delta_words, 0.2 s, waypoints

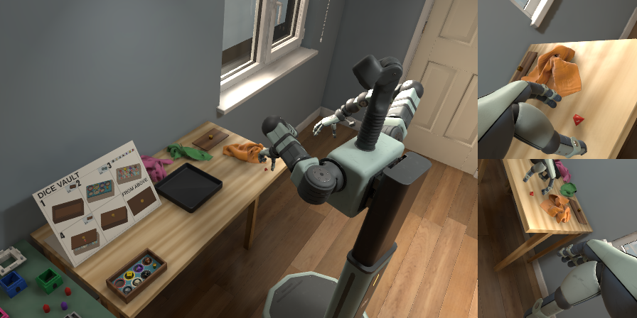R 516 1077 1605, -2 100 -1, -100 -2 8, 81, tips 13 -10 103, 18 89 104, 3 90 105, -11 90 102. L 222 1154 1440, 0 100 0, 61 0 -79, 64, tips 13 0 105, 19 -77 105, 5 -76 105, -8 -34 55. Base. Camera 1194, 5 62 79, 100 -8 0

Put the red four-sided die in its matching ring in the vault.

R right 0 L right 1 down 1 away 1 cw 1 close 19t500489500i500509500m500511500r500500500 B500500500
